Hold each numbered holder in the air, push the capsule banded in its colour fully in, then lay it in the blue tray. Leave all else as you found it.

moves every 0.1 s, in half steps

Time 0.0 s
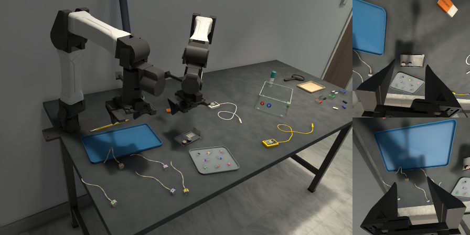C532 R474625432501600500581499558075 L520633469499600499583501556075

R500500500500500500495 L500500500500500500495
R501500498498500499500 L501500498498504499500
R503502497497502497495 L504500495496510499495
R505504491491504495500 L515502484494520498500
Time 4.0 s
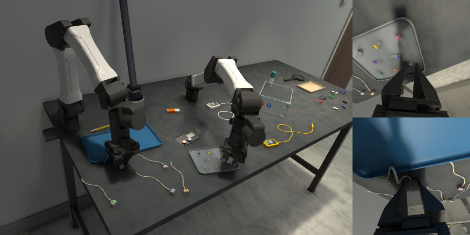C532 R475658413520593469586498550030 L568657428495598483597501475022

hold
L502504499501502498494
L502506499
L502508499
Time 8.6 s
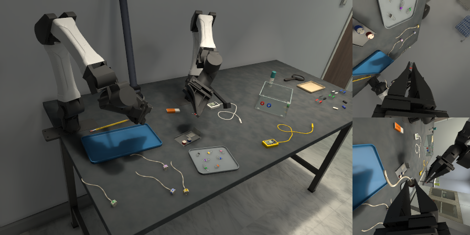C532 R494621454579539548529408527016 L533620449455539420521417448008

R536462534528488464500 L440456513448546484500
R537462530526488462500 L440458513448546486500
R536462528526488462500 L440460513448546486500
R534462525524488461500 L442462512446546486500
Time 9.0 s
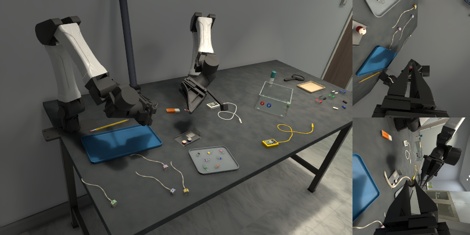C532 R498620460580522556517403515016 L526618452442527423508408462008

R532458520522488461500 L445462510446546486500
R526456516518490462500 L449464510446544486500
R521456513515490465500 L449464510446544486500
R514458510510492467500 L451466508450540487500
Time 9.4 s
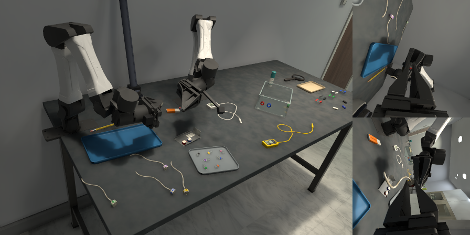C532 R503619462579507561506400504016 L520617453429517431497402479008

L458468508454536488500
R500468506 L467468507461530490500
R498476506498496485500 L477472506469522493500
L484476505
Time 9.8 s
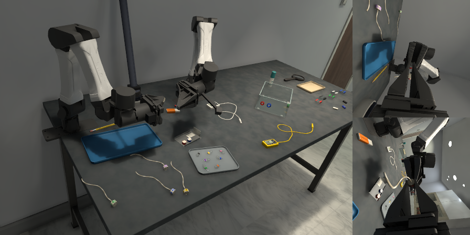C532 R503615462579499562497400503016 L516615453422510439492401494008

R497492503
hold
hold
hold
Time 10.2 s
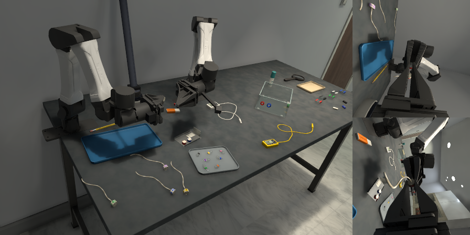C532 R503615462578498562496400503016 L515613453420509440491400498008

R501494502502500499500 L495496503495500503500
R504492501504502499500 L493496502494498506500
R506488502505502497500 L489492503490496512500
R506486500507504498500 L487482502485496514500
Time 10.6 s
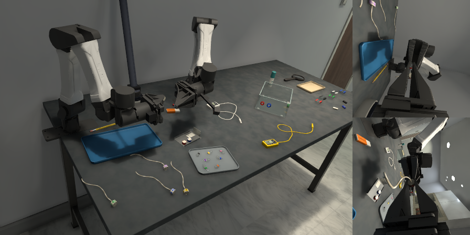C532 R504614463578497562495400501016 L513615454420507440493400498008

R506484500506504495500 L488470505480496517500
R506482500506504495500 L489460509476496516500
R506482500506502495500 L490454512476496518500
R504484499506502495500 L492452514476496516500
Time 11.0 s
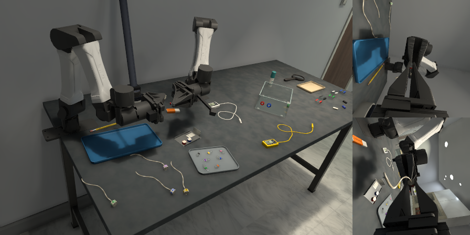C532 R504613463579495561494400499016 L511614456420498440499400504008

R504486499506502495500 L496456513479498514500
L498460514481498513500
R502488499
hold
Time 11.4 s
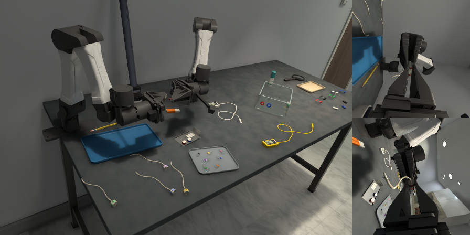C532 R505612463579493561493400497016 L510610458420490440504401511008

hold
L504488501
hold
R502496499501502498500
hold
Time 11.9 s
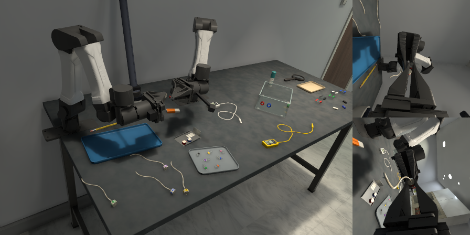C532 R505611463579493561493400497016 L510609458421488440505401513008

hold
R502494499
R505494497501504498500
R507494498501506496500
R507494496499506496500
R510496495497508495500
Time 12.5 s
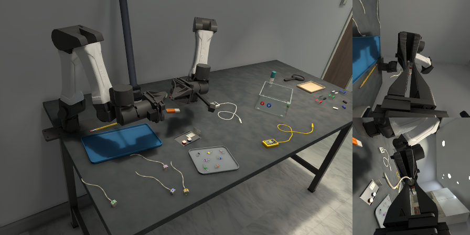C532 R505611463580492560492400497016 L510609458421488440505401513008

R511498491496510493500
R514498488496512493500
R520496483496516493500 L499498502499500502500
R524494476498520493500 L485498514498510499500
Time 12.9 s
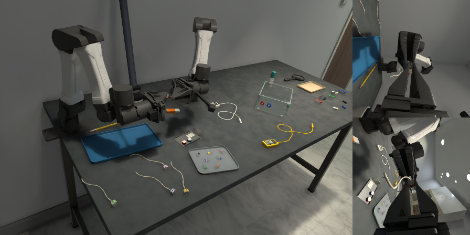C532 R506611462582491557490400498016 L510609458421488440505401513008

R528492469500526494500 L471500527499520498500
R528492471 L468500530499524498500
hold
R525492472
hold
R526492470503524497500 L468502530499524498500
R536492457508532502500 L456504543497534495500
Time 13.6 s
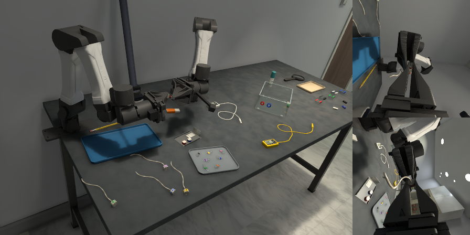C532 R507611461583491555489401499016 L510609458421488441505401513008

R548490439515544507500 L441506557498546493500
R560488420519556508500 L425510573497558491500
R571488405519566506500 L414512589498568487500
R572488403518566503500 L414512591498570487500
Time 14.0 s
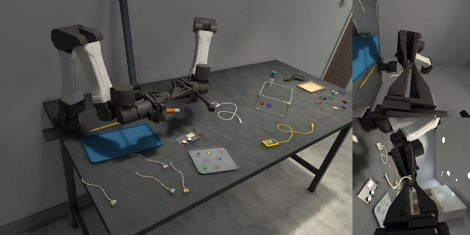C532 R508611460584492554492400497016 L508608459419487442506401514008

R571488405 L416512589
hold
R563488410513560500500 L423512581497564489500
R550490434510548501500 L439508563499550491500
R534492458508532500500 L459504540500534494500
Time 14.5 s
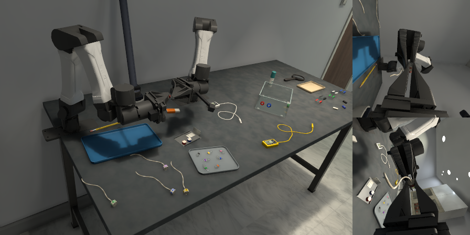C532 R508611460584492553493400497016 L508608459419488442506401513008

R515496479504516501500 L480500519499516498500
R501498498502504501500 L499500502500502500500
R492500506502496501500 L508500494499494502500
R486502510500492500500 L514498488501490502500
R486500510 L514498488
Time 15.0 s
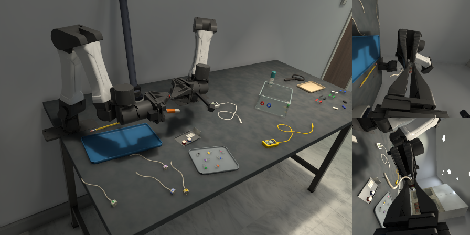C532 R507611461583492555493400496016 L509609459420488441505401513008

R488500511500492500500 L514498490499490502500
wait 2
R496498501500498500500 L504498495499496502500
R501498498500500500500 L499498498500500500514
R501496496 L498498499
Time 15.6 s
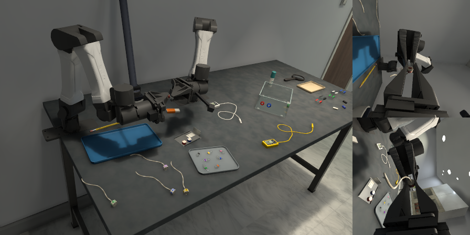C532 R507611461583492555493400496016 L510609458421488440506401513022

hold
R501498498
R500500500499500502500
R494502498493498502500 L507504498505498497500
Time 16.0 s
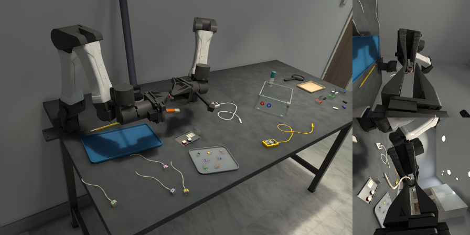C532 R507610461583492555493400496016 L509608458421487441506401514022

R489506495487498502500 L513508498509496492500
R480512490475494507500 L526512496519492485500
R471518485465492512500 L537522495531488480500
R462526482457488518500 L549538490545484476500
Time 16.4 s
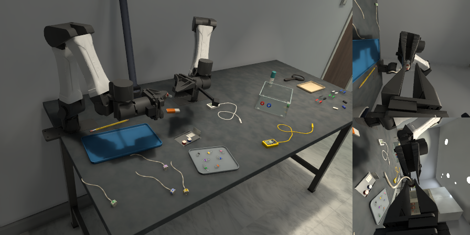C532 R505607458583497556490401510016 L514603458423491436500401513022

R451540481455486524500 L557562484558482474500
R441558482457486533500 L561582479569480473500
R430568483457486537500 L563594479573480472500
R421570486457486539500 L563602484573478472500
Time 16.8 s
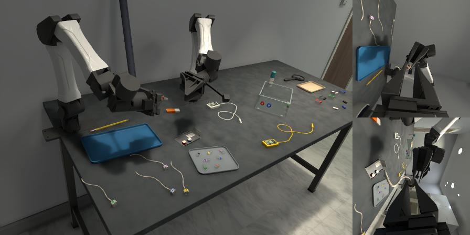C532 R501609452581517556496406534016 L523606453430513430489401492022

R414566488457484537500 L567602487571478472500
R412566488455484537500 L567600487569478471500
R411566483454484534500 L569594486568478470500
R412562479452484533500 L567588485565478472500
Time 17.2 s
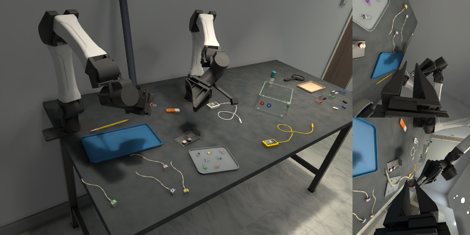C532 R492616448576539553505416554016 L532614448441540430480409465022

R413560476449482530500 L565586484563480471500
R417558471448482528500 L563584484561480471500
R420560467448482528500 L562580483561480471500
R425560465446482527500 L562580483561478471500
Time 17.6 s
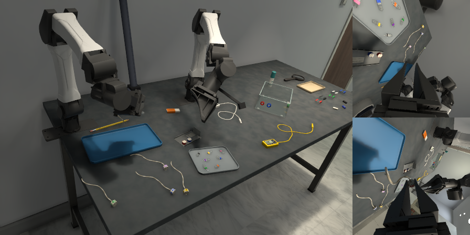C532 R483623444567558546510431572016 L540623442452563439475423441022

R432560463444484525500 L565578484561476471500
R440562457443484522500 L565580486559474470500
R448566453441484522500 L564578490559474470500
R453566450440484519500 L561578493559474470500
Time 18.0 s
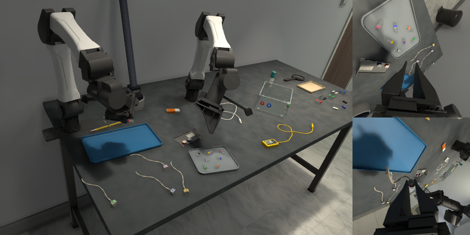C532 R474630440557574535511451586016 L547632436467581452473443422022

R455564449438486519500 L557576497559474470500
R459566448438486519500 L553574504557474469500
R465566450438488519500 L547574510557474469500
R473566450438488517500 L541570517557474469500
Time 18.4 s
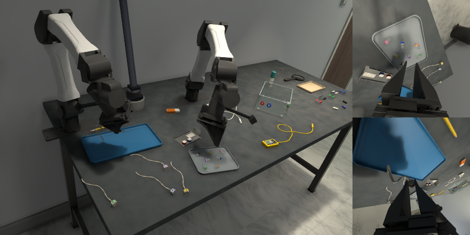C532 R468640436548586519507475596016 L554642431482594470476466409022

R479566452441490515500 L536564519555476471500
R487564454450492512500 L528554523547478475500
R494560458460494507500 L523544528542480477500
R501546463 L518530531532484483500
